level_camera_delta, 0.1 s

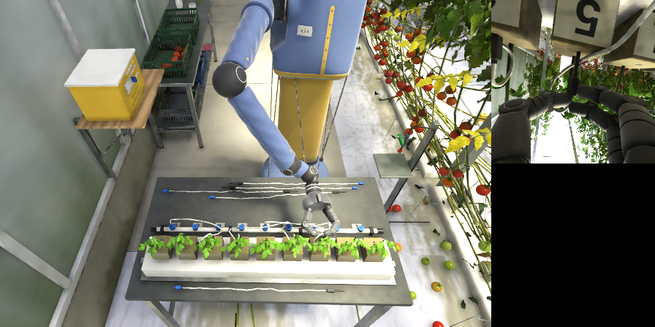R 252 1054 521, 10 18 -98, 99 10 12, 2, tips 0 -15 159, 15 15 161, -15 4 160. Base. Camera 2056, -3 77 64, 100 4 0

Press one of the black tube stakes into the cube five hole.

R499503503495501497498t500504498i500495498m500497498 B500500500
